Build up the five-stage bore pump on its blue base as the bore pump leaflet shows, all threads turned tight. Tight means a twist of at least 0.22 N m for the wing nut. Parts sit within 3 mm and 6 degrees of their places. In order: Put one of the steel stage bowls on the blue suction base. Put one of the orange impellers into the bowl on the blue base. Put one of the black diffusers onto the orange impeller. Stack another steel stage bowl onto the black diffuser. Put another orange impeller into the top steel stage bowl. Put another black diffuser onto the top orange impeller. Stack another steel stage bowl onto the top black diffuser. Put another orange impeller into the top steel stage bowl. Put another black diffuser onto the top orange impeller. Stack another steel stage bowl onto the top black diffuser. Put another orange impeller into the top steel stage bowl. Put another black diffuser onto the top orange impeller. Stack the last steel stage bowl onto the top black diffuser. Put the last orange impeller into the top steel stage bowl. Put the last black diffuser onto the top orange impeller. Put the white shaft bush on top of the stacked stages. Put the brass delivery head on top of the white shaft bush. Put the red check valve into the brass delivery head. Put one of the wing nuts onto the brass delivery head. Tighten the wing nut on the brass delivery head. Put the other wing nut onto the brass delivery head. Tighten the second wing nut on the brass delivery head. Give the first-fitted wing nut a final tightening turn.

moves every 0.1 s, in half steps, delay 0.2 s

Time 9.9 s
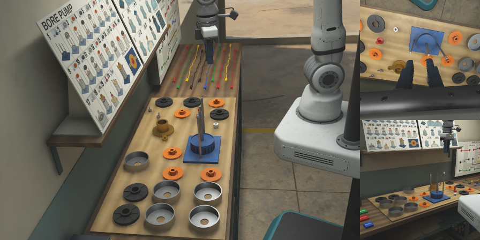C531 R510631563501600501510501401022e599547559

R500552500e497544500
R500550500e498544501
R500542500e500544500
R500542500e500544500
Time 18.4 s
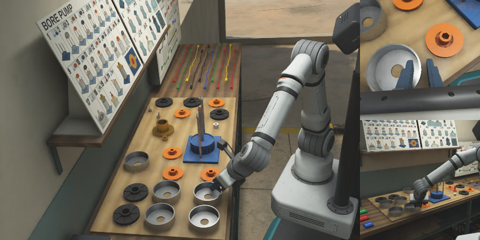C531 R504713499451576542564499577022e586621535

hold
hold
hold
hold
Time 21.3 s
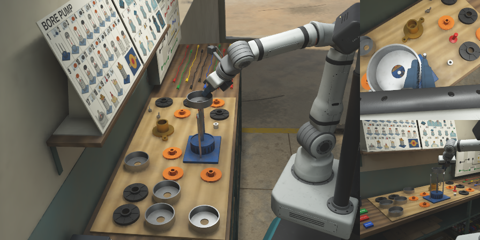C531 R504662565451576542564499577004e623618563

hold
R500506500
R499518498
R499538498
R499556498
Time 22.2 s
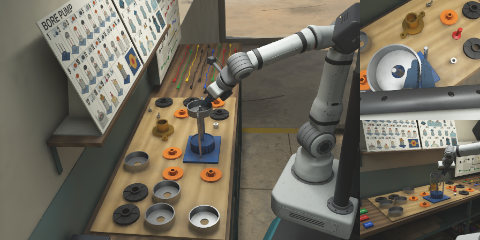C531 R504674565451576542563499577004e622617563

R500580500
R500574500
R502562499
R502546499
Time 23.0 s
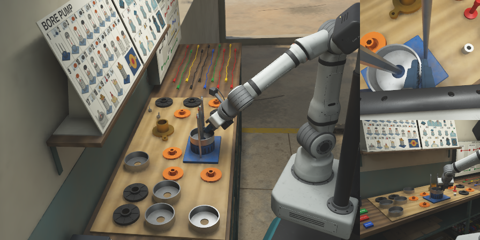C531 R504701565451577541563499578004e615616561

hold
hold
R500500500499500498512
hold
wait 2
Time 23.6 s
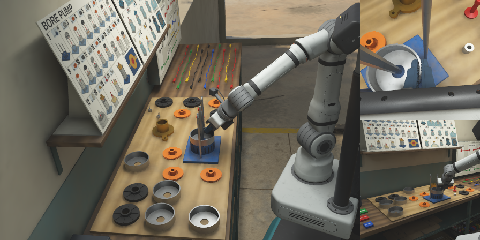C531 R504701565451577541563499578006e615616561

R502496499
R511482491
R518468480
R520462465500498500500
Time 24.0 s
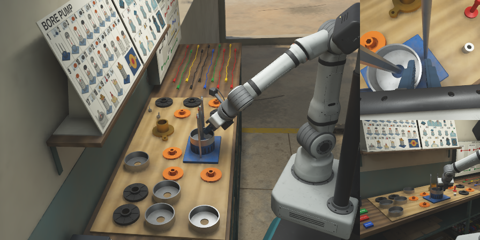C531 R504701564451577541563499578016e615616561

R515464449500494500500
R505470424500484500500
R495478403500474500519
R492494395500466500500
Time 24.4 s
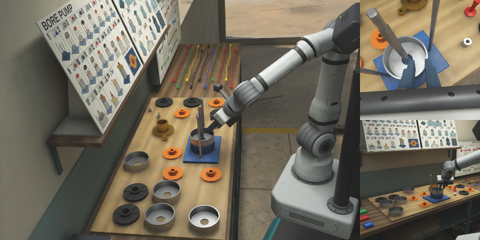C531 R508693556449577539561499580016e619617564

R490506400500462500500
R490522402500460500500
R488538404500460500500
R486552413498464501500
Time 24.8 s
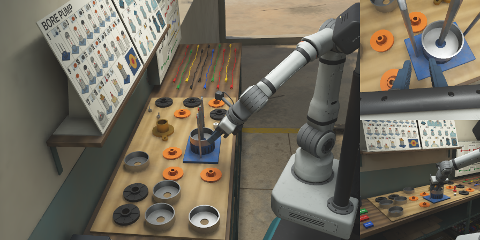C531 R506693534441577526539498592035e616617565

R484562427497472500500
R484558456499482498500
R488546482
R493526498
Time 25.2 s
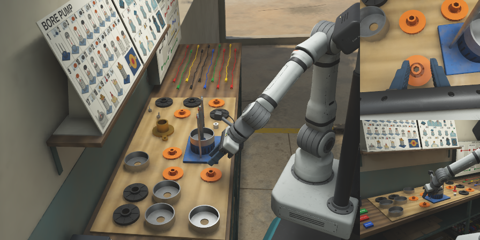C531 R503704518437577512518499598035e609616560

hold
hold
hold
R499510498
R497522500
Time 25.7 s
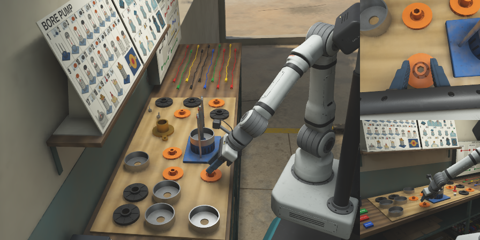C531 R502708517437577511516499599035e604616557

R498526501500498500500
R500522500
hold
hold
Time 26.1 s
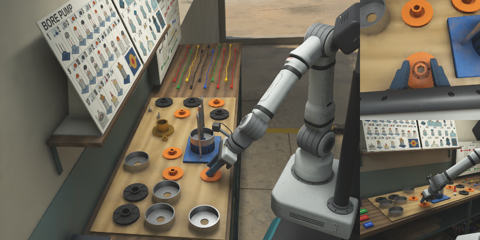C531 R501712517437577511515499599035e603616556

R501500502
R500500500500500500464
R500500500
hold
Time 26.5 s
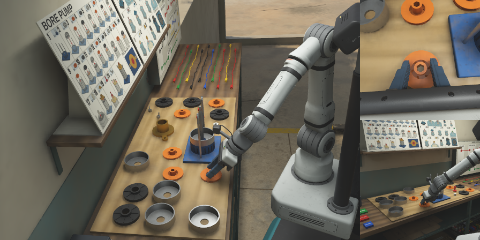C531 R501713516437577510515499599035e602616555

hold
hold
hold
R500490500
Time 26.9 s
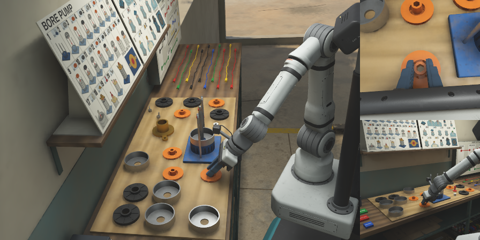C531 R501713516437577510515499599019e602616555

R500474500
R504452507
R507432518
R512418527
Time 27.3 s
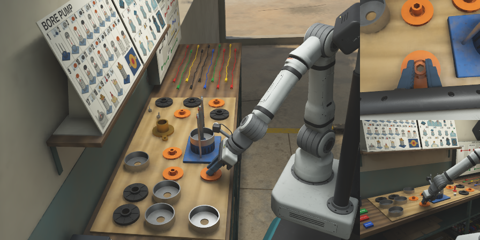C531 R501711516437577510515499599018e603616556

R515408534
R519406539500502500500
R519406539
R517406540
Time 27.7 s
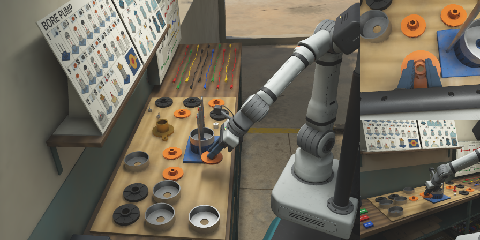C531 R504695521437577510515499599018e614616563

R516406544
R511410548
R503414554
R490426563
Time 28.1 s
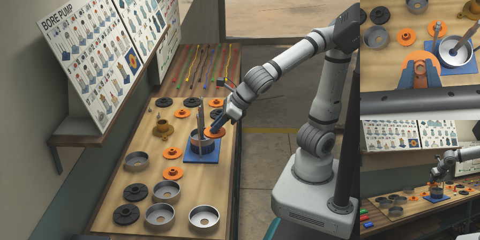C531 R507675530437577510515499599018e625618569

R473444574
R457470574
R449494570501502502500
R455512555
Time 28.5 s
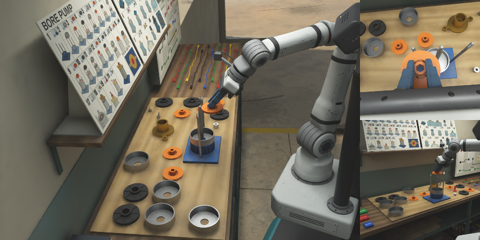C531 R506659543437577510515499599018e631619567

R471522534
R487520516
R497510505
hold
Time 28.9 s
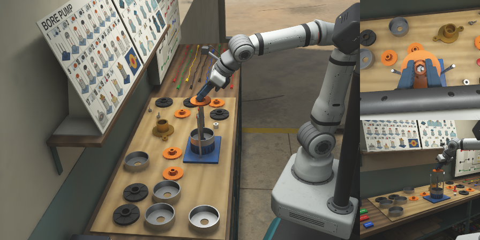C531 R497661555437577511516499599018e626618562

R500500500
hold
R500508500
R502518499
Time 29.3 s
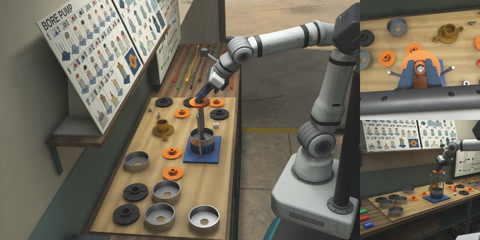C531 R497662556437577511516499599018e626618562

R502530499
R500536500
R500538500
R500540500499500498500
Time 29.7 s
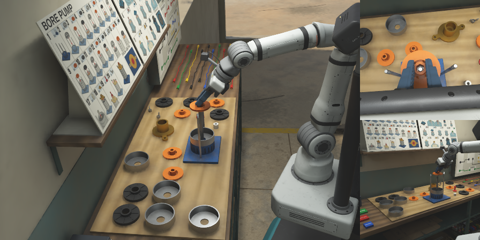C531 R497667556437577511516499599018e626618562

R500540500
R500542500500500497500
R500548500
R500550500
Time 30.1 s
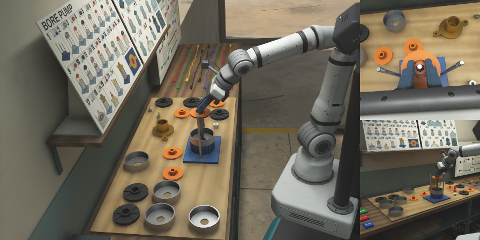C531 R497674556437577511516499599018e626618562

R500554500
R500560500
R500566500
R500568500
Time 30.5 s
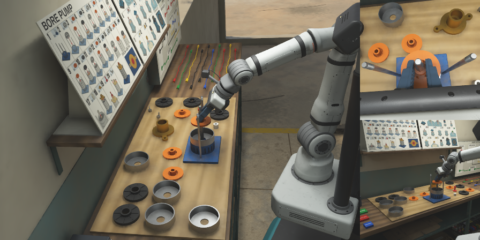C531 R497683555437577511516499599018e624618562

R500568500
R500568500
R500562500499500496500
R498554501498500494500
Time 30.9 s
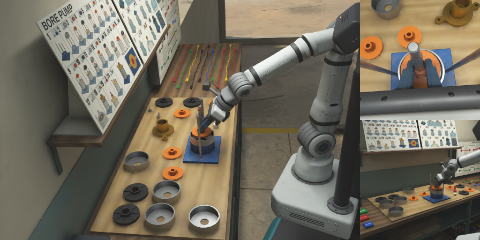C531 R497695555437577511516499599018e621617561

R498540501
hold
hold
R500514500500500497500
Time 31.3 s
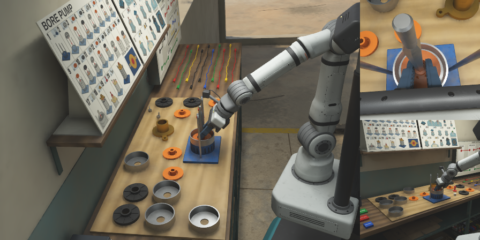C531 R497701555437577510516499599018e617617561

R502504499500500500512
R502500499
hold
hold
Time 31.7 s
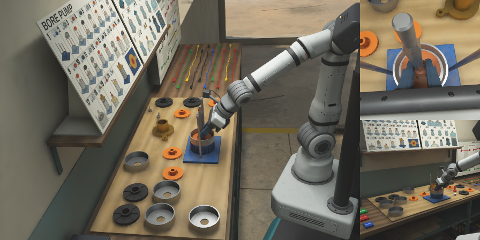C531 R497701555437577510516500599018e618617561

R501498502
R513484500501500502500
R527468496
R540450483
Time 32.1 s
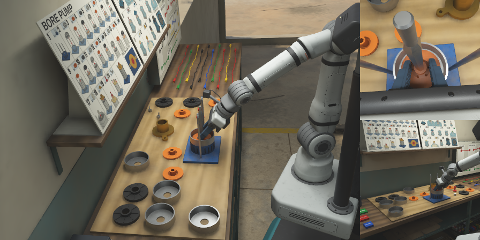C531 R497700555437577511516499599030e618617561

R543444470
R534450444
R522462420499502498517
R504480401
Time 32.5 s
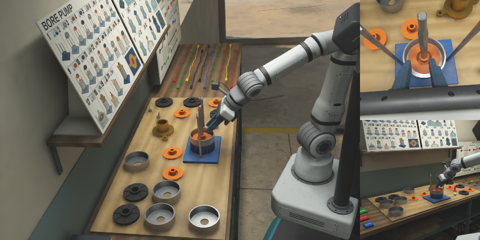C531 R505690551436576511516499599030e628619564

R487494396500502500500
R464506400500502500500
R447512407500502500500
R430518421500504500500
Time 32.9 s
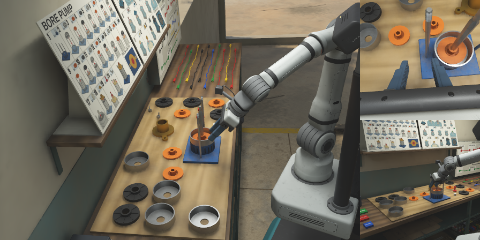C531 R505686530437576512518499598044e623618567

R417518434
R408520449500502500500
R405520457498502501500
R401522465498502501500
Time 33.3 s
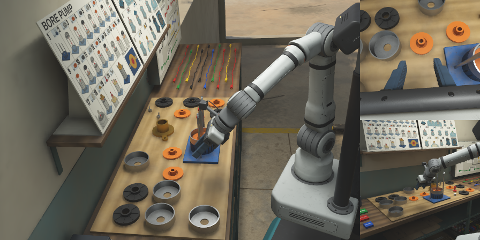C531 R492689516437577514520498598047e603616556

R398520470498502501500
R397522473500502500500
R397522473500502500500
R397526476
